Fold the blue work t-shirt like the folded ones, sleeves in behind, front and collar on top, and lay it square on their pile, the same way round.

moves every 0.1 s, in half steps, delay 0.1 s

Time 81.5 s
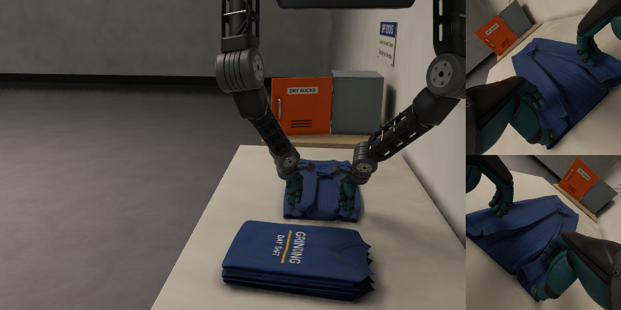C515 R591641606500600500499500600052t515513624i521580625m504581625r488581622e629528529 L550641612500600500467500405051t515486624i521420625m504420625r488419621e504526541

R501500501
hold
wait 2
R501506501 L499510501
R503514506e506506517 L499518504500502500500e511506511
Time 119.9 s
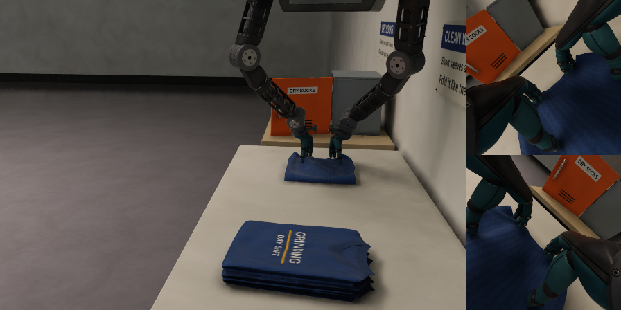C515 R612640749500600500490500599082t515499625i521596626m504596625r487596622e649532666 L580641755501600501458501409081t515500625i521405625m504404625r487404622e511530705

R517464517494510500500t501526500i500485501m500492500r500495500 L490462518493488501500t500502500i500500499m500501500r500501500
R520466520493512501500t500497499i500500499m500499500r500502500 L487464524492488503500i500497499r500498500
R524466524492512500500i500506499 L486466528492488503500
R528472528493512499500 L484470535493488504500
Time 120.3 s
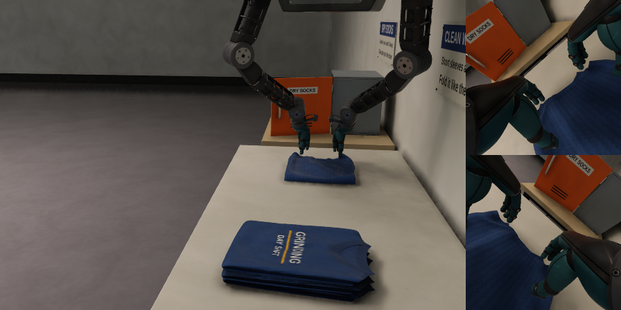C515 R616633752499600496497504600066t515510625i521589626m504592626r487593622e654532665 L578634758499600495466495406077t515499625i521407625m504406625r487406622e506528707

R532476527493510499500i500503500 L483474537494490503500
R532480527494510500500 L483478537494490503500
R530482527494508500500 L483482534496492501500
R518490518497506500500 L489490523496494501500
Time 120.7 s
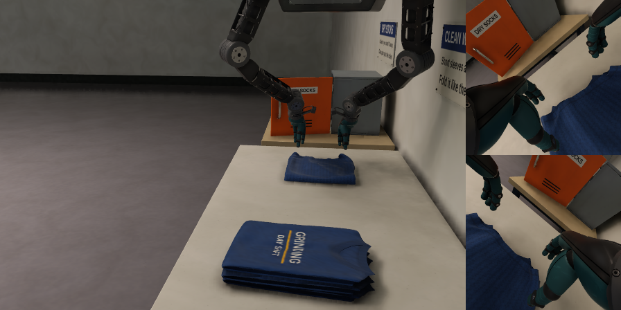C515 R622628758499600491505509599080t515500624i521595626m504594625r487595622e658531668 L574629766498600491473490404080t515501625i521406625m504406625r487405622e502526711

hold
L499500501
hold
hold
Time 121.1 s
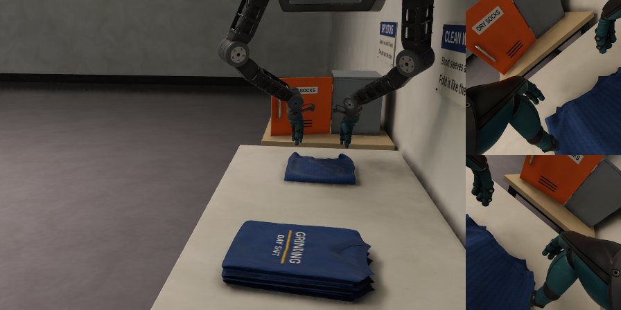C515 R623628759499599490507510599080t515500624i521595626m504594625r487595622e658530670 L573628767497599489475489404080t515501625i521406625m504406625r487405622e501526713

R500500500 B496499500
B489496500
B479492500
B470488500
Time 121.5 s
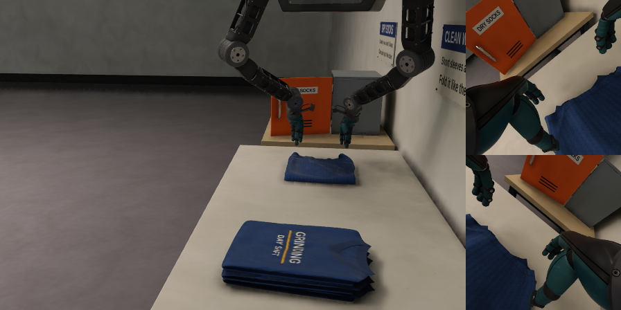C515 R623627757499600490506510599080t515500624i521595626m504594625r487595622e658530668 L573628765497599489475489404080t515501625i521406625m504406625r487405622e501526711

B461485500
B453482500
B447480500
B441477500
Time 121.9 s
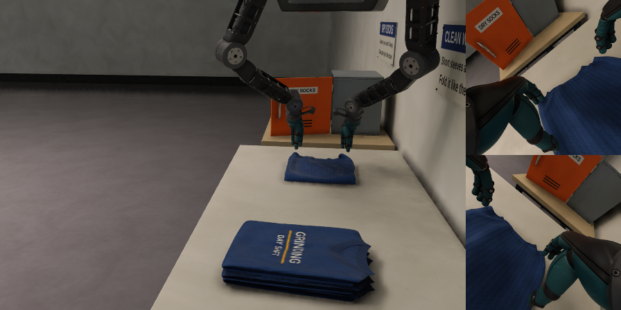C515 R620628739499599490506510599080t515500624i521595626m504594625r487595622e655530653 L570628747497599489475489404080t515501625i521406625m504406625r487405622e499526696

B437475500
B433474501
B432474501
B431474500
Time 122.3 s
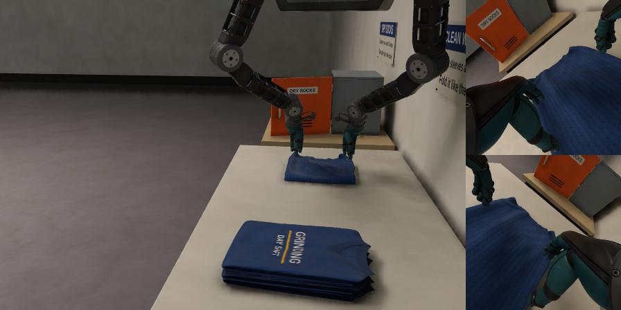C515 R616628711499599490506510599080t515500624i521595626m504594625r487595622e651530626 L566628720497599489475489404080t515501625i521406625m504406625r487405622e494526669

B432474500
B435475500
B439476500
B443478500
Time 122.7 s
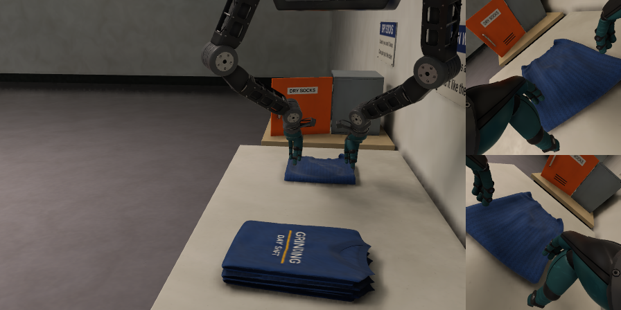C515 R611628682499599490506510599080t515500624i521595626m504594625r487595622e647530596 L561628690497599489475489404080t515501625i521406625m504406625r487405622e490526639

B449480500
B456483500
B465487500
B474490500
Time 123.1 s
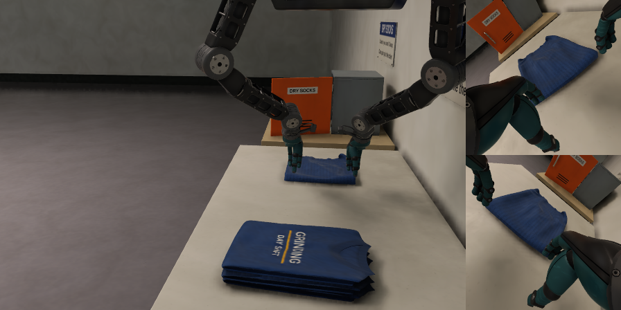C515 R608628661499599490506510599080t515500624i521595626m504594625r487595622e643530574 L558628669497599489475489404080t515501625i521406625m504406625r487405622e486526617

B483493500
hold
hold
hold
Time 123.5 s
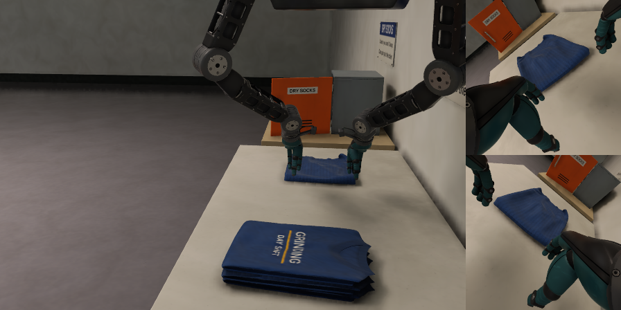C515 R607628654499599490506510599080t515500624i521595626m504594625r487595622e642530565 L556628662497599489475489404080t515501625i521406625m504406625r487405622e485526608

hold
hold
hold
hold
B499500502
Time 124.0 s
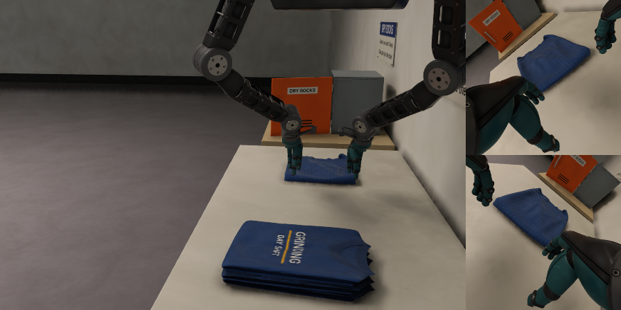C515 R607628655499600490506510599080t515500624i521595626m504594625r487595622e642530566 L557628663497599489475489404080t515501625i521406625m504406625r487405622e485526609

B498499511
B496498524
B492497539
B489497551
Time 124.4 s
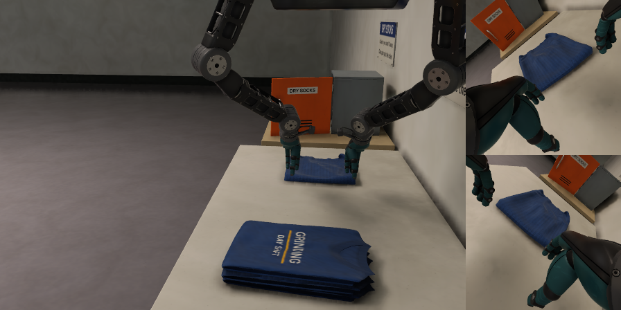C515 R604628655500600490503510599080t515500624i521595626m504594625r487595622e642530567 L554628662498599489478489403080t515501625i521406625m504406625r487405622e484526605

B487496562
B486496570
B485496577
B484497580
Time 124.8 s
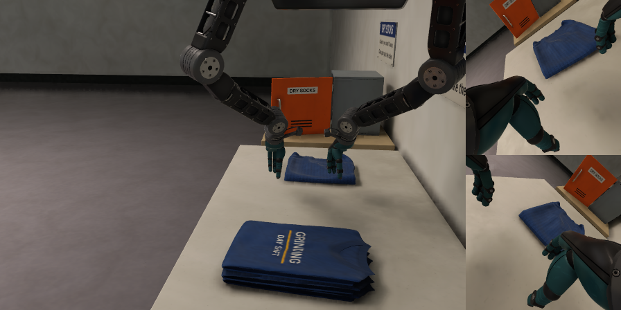C515 R589628655501600490487510599080t515500624i521595626m504594625r487595622e640530574 L538628653500599489494489401080t515501625i521406625m504406625r487405622e478526586

B484498580
B485500578
B486500574
B488500567
